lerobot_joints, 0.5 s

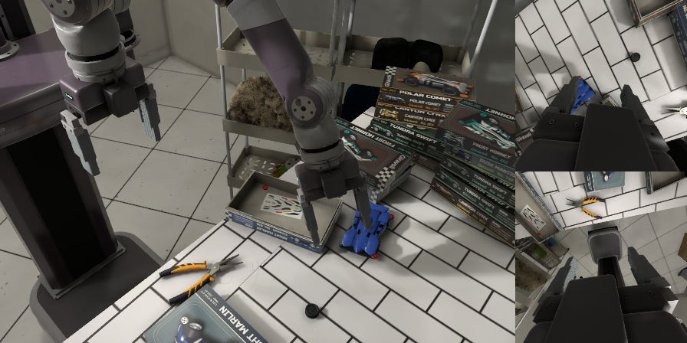R joints -27 24 0 105 0 51 27, 414 -10 283, 0 0 -100, 0 -100 0, 94. L joints 4 63 -1 75 19 19 -60, 662 212 110, 42 -8 -91, -58 -79 -20, 79. Torso joints 730. Camera 893 -230 670, -51 54 -67, 73 68 -1
{"right_j1.pos": -26.9, "right_j2.pos": 24.3, "right_j3.pos": -0.3, "right_j4.pos": 104.8, "right_j5.pos": 0.0, "right_j6.pos": 51.3, "right_j7.pos": 26.9, "right_grip.pos": 100, "left_j1.pos": 4.5, "left_j2.pos": 63.4, "left_j3.pos": -1.4, "left_j4.pos": 75.1, "left_j5.pos": 19.2, "left_j6.pos": 19.4, "left_j7.pos": -60.2, "left_grip.pos": 84, "t1.pos": 730.4}

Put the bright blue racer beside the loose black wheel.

{"right_j1.pos": -26.9, "right_j2.pos": 24.3, "right_j3.pos": -0.3, "right_j4.pos": 104.8, "right_j5.pos": -0.1, "right_j6.pos": 51.3, "right_j7.pos": 27.0, "right_grip.pos": 100, "left_j1.pos": 11.1, "left_j2.pos": 67.2, "left_j3.pos": -3.7, "left_j4.pos": 67.3, "left_j5.pos": 9.0, "left_j6.pos": 33.3, "left_j7.pos": -75.8, "left_grip.pos": 84, "t1.pos": 730.4}
